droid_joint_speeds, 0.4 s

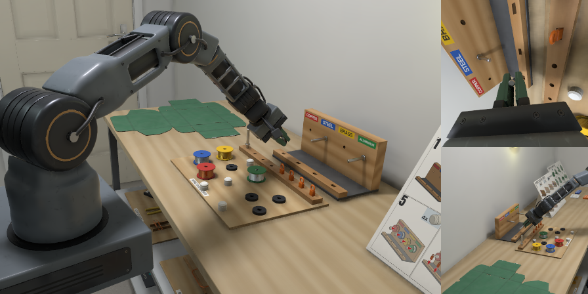R joints -21 63 66 -63 26 -6, 729 182 901, 68 -15 -72, -71 12 -70, 8. Torso joints 541. Base. Camera -59 -633 1314, 53 76 -37, 82 -57 2

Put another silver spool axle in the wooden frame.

[0.08, -0.02, 0.11, -0.36, -0.10, 1.00, 1.00, 0.000, 0.000, 0.000, 0.000]
